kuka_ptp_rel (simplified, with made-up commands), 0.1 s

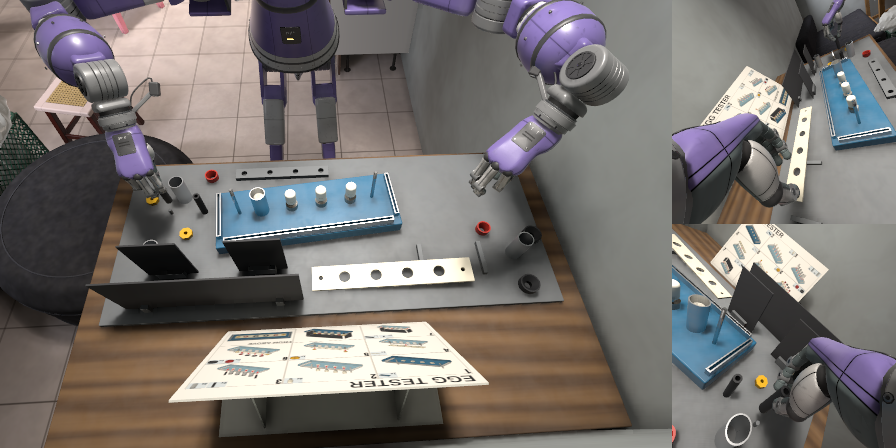R joints 100 78 -75 118 68 -56 30, 497 -292 134, 0 0 -100, 97 25 0, 8, tips 15 35 124, 24 59 125, 6 58 125, -10 41 60. L joints 124 56 -85 54 119 -81 -60, 592 376 234, 0 0 -100, -52 85 0, 34, tips 15 -22 125, 23 -72 126, 6 -71 125, -10 -40 66. Torso joints 411. Base. Camera 989 58 797, -49 4 -87, 6 100 1

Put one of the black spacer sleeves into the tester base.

R: PTP_REL {A1 1.65, A2 -2.95, A3 0.90, A4 0.63, A5 -0.30, A6 -3.49, A7 2.77}
R: GRIP(0.0)
L: PTP_REL {A1 0.02, A2 0.06, A3 -0.01, A4 0.17, A5 -0.02, A6 0.04, A7 0.10}
L: GRIP(33.7)
